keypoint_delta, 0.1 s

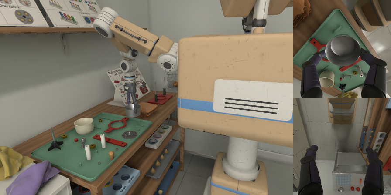R 452 190 830, 0 100 0, -88 0 47, 126, tips 0 -74 146, 0 74 147. L -99 381 940, 0 100 -1, 40 -1 -92, 79, tips 0 50 146, 0 -45 146. Base. Camera 518, -2 33 94, 100 5 0

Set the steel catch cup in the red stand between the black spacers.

R500500499500500501500500501i500500500 L500500500494500513506500486t500484499i500523497 B501500500
